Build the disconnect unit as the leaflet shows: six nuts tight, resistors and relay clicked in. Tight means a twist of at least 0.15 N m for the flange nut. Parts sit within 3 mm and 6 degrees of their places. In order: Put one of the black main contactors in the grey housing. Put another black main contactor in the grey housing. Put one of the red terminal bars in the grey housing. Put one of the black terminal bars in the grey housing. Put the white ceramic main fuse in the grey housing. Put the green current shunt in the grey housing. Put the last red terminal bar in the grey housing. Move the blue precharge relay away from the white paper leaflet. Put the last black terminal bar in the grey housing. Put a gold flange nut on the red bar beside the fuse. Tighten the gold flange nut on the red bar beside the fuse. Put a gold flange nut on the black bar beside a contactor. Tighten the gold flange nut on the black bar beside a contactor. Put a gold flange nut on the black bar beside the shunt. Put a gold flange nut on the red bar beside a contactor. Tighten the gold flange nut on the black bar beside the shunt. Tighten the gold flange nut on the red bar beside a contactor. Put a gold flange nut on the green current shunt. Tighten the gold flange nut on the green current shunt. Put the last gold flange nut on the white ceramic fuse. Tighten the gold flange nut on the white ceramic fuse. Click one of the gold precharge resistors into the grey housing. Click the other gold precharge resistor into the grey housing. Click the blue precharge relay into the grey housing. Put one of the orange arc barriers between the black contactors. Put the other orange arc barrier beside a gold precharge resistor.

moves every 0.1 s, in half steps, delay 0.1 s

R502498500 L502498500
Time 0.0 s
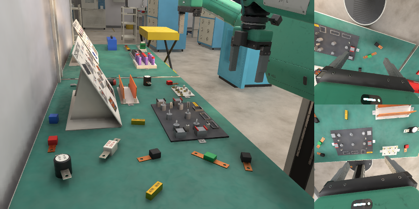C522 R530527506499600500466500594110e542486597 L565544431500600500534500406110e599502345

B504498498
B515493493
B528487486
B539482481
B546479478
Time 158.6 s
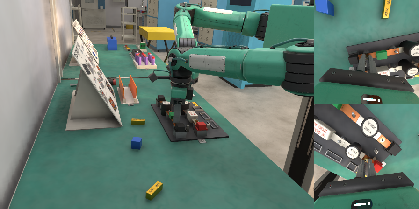C522 R529593502499600500413499549009e535512592 L521593453498600501514500599009e581526381

L504498501500498498509
L500498500500500500500
hold
R502504499500524500500
R505502497500568500500
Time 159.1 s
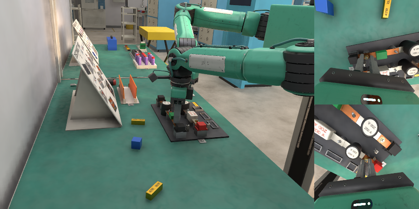C522 R529593502499600500414499551009e535512592 L521592453499600501514499599018e581526381

R505500495500600500500e498502491 L502498499500474500500
R505500495500612500500 L502498499500426500500
R503500495500612500500 L502498500500394500500e497500503
R501500494500612500500 L502498500500384500500
R501500496500612500500e498498491 L502498500500384500500
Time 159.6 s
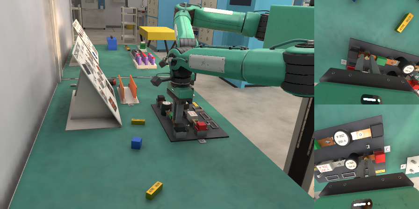C522 R530593501500600500488500599009e535513591 L521593453499600500459499591018e581526381

R499500496500614502500 L502498500500382500500
R499500496500614502500 L502500500500382500500e500508502
R499500498500612500500 L502500500500382500500
R498500500500612500500 L502498500500382500500e500502500
R498500500500612500500e499498494 L502498500500384500500
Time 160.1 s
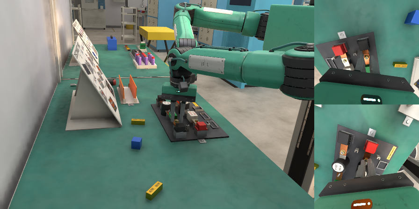C522 R529593499500600500580500560009e535512589 L521593452499600500400499505018e581528381

R498500501500614500500 L502496500500382500500
R498500501502612500500 L502496500500382500500
R497500503502610500500 L502498500500384500500e500508502
R499500504500612500500 L501498502502382500500
R499500506500614500500 L501498502501382502500e500508502
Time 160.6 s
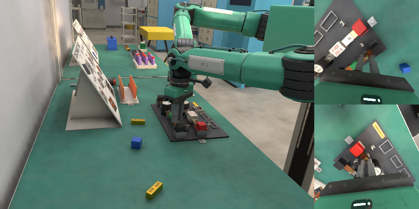C522 R528593499500600500592500461009e535512589 L521592452500600500449500414018e581529381

R501500506500610500500 L502500500500384500500
R501500506502612500500 L502498500500382500500e497508505
R503500507502612500500 L502498500500384500500
R504500507500612500500e500498500 L502498500500382500500e500506500
R504500507500612500500 L502498500502382500500
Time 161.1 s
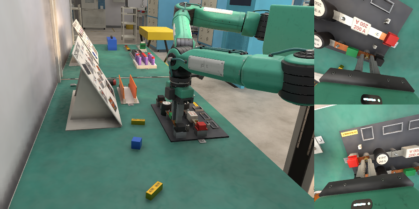C522 R527593500499600499513500401009e535512590 L521593453500600500553500415018e581531381

R507502506500612500500 L502498500502382500500e500508502
R507502506500612500500 L504498501500382500500
R507502504500588498500 L502498500500382500500
R506500501500542498500 L502500500500384500500e500508502
L502498499500410500500
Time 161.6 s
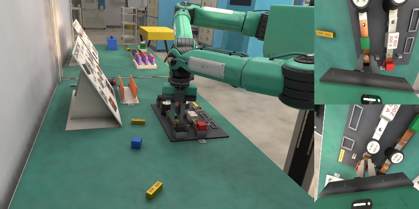C522 R527593502499600500430499429009e535511591 L521593453500600501600500508018e582533381

R504500499500500500500 L502498500500454502500
L502498500
hold
hold
R504500499500498500510 L502498500500500500482
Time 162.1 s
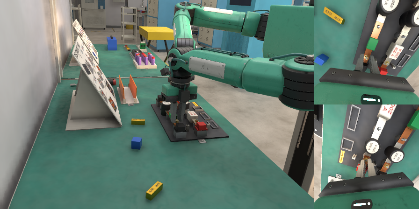C522 R527593502499600500429499430009e535512591 L521593453499600500593501538018e582534381

R504500499500498500509
hold
R502498500
R504498499 L502498500500528500500
R507498496e498496491 L502498500500574500500
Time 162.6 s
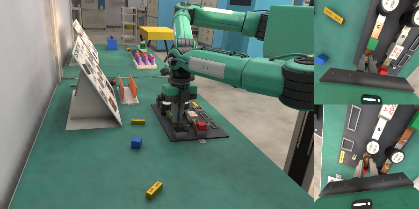C522 R528593502499600500429499430018e535512591 L521593453499600500593501536009e582534381

R508498494500474500500e498496491 L502498500500604500500
R505496495500428500500e498500491 L502498500500616500500
R504498499500396500500 L502498500498616500500
R502498500500384500500 L502498500498618500500
R501500502500382500500e500504500 L502498500500618500500e498490501
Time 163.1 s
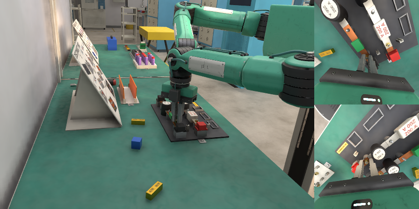C522 R529593501499600500477500403018e535511590 L521593453500600500582500443009e582532381

R501498502500382500500 L502498500500618500500
R502498500500382500500 L502498500500618500500
R502498500500382500500 L502498500498616500500e497496503
R502498500500384500500 L502498500498616501500
R502498500500382500500e499500498 L502498500500618500500e498490500
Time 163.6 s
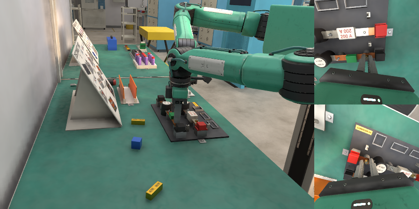C522 R529593501499600500576500435018e535512590 L521593453500600500487500401009e581530381

R502500500500382498500 L502498500500618500500
R502498500500382498500 L502498500500618500500
R502498500500384500500e499502496 L502498500498618500500
R502498500500384500500 L502498500498618501500
R502498500500382500500 L502498500500618502500e498490501
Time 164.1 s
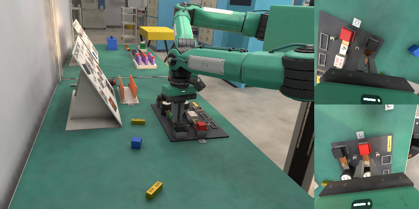C522 R529593501500600500593500537018e535512590 L521593452500600500406500466009e581529381

R502498500498382500500e500504500 L502498500500618500500
R500498500500382500500 L502498500500618500500
R502498500500382500500 L502498500500616500500
R502500500500380498500e499500496 L502498500500618502500
R502498500500382500500 L502498500500618502500
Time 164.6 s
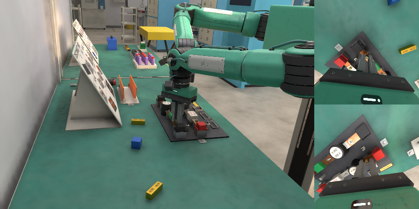C522 R529593501499600500509500600018e535513590 L521593452499600500426499568009e581527381

R502498500500384500500 L502498500500618500500
R502498500500382500500 L502498500500618500500e497498503
R502498500500384500500 L502498500500590500500
R502498500500382500500 L502498500500544502500
R502498500500408500500e499502496 L502498500500512502500
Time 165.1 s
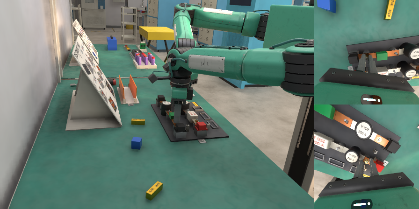C522 R529593501499600500416500554018e535513590 L521593453499600501512499599009e581526381

R502498500500456500500 L502498500500502500500
hold
hold
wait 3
L503498503
hold
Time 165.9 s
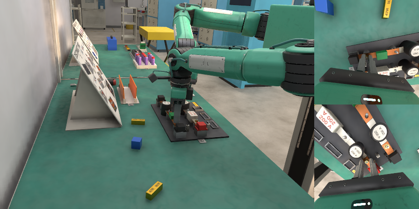C522 R529593501499600500403500526018e535513591 L521593453499600501514500599009e581526381

hold
R502498500500500500482 L503498503500500500510
L503498503500500500509
hold
hold
R502498500500526500500 L502498500500474500500
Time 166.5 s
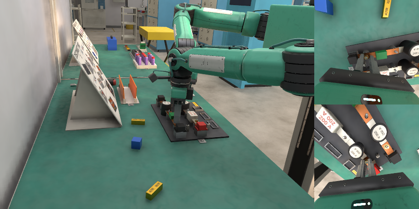C522 R529593501499600500403500526009e535513590 L521593453499600501514500599018e581526381

R502498500500572500500 L502498500500428500500e497502503
R502498500500604502500 L502498500500394500500
R502498500500616502500e499496494 L500498500500382500500
R502498500500618500500 L500498500502382500500e500502500
R502498500500618500500 L502500499500384500500
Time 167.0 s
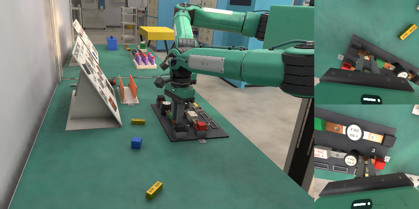C522 R529593501499600500450500586009e535513590 L521593453499600500440499580018e581527382

R502498500500618500500 L502498499500384500500
R502498500500618500500 L502498500500382500500
R502498500500618500500e499498496 L502498500500382500500e497506505
R502498500500616500500 L502498500500382500500
R502498500500618500500 L502498500500382500500e497506505
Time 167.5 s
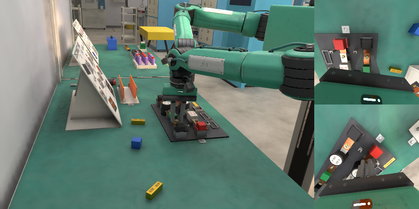C522 R529593501500600500554500584009e535513590 L521593453499600500401499483018e581528382

R502498500500616500500 L504498501500384500500
R504498501502616500500 L502498500502384500500e500502500
R504500501502616500500 L502500500502384500500
R504500501500618500500e500498500 L502498500500382500500
R504500501500618500500 L504498501500382500500
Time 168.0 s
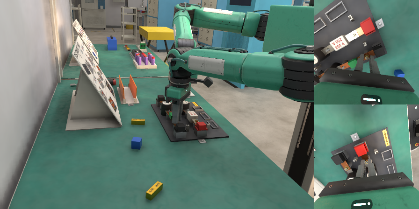C522 R529593501500600500600500492009e535513590 L521593453500600500469500405018e581529381

R504500501500620500500 L502498500500382500500
R504500501502616500500 L502498500500384500500e500506502
R504500501502616500500 L502498500500382500500
R504500501500618500500e499500496 L502496500502382500500
R504500501500618500500 L502498500502384500500
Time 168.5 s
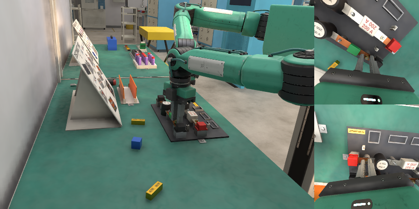C522 R528593501499600500539500408009e535512590 L521593453500600500570500428018e581531382

R504500501500618500500 L502498500500382500500e500508502
R504500501500616500500e499496494 L502500500500384500500
R504500501500618500500 L502498500500382502500
R504500501500592500500 L502498500500408500500e500506502
R504500501500546500500 L502496500500454500500
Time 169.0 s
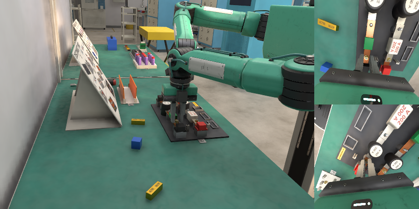C522 R528593501499600500437499422009e535511590 L521593453499600501596500527018e582534381

hold
hold
L502498500500500500500
hold
R504500501500500500510 L502498500500500500482
R504500501500500500509
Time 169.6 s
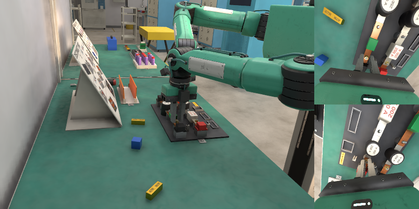C522 R529593501499600500429499430012e535511590 L521593453500600501593500538018e582534381

R502498500
hold
R502498500500472500500 L504498501500526500500
R502498500500426500500 L504498501500572500500
R502498500500394500500 L504498501500606500500e498492501
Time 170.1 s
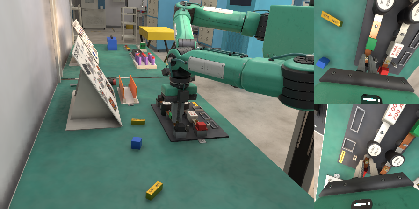C522 R529593501499600500440499420018e535511590 L521593453500600501597500524009e582534381

R502498500500386500500 L502498500500616500500
R502498500500382500500 L502498500500618500500
R502498500500382500500e499500496 L502498500500618500500e498492501
R500498500500382500500 L502498500500618502500
R500498500500384500500 L502498500500618502500
